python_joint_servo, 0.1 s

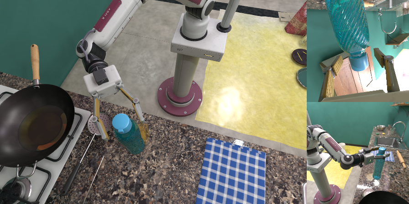R joints 26 46 69 -84 -71 66, 785 -89 1188, 72 69 -5, -69 72 1, 92. Camera 888 46 1609, -41 -17 -90, -30 95 -4
arm.servo_j([0.460, 0.796, 1.197, -1.471, -1.234, 1.149])
arm.gripper.move(0.092)

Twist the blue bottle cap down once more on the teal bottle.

arm.servo_j([0.471, 0.859, 1.082, -1.518, -1.315, 1.204])
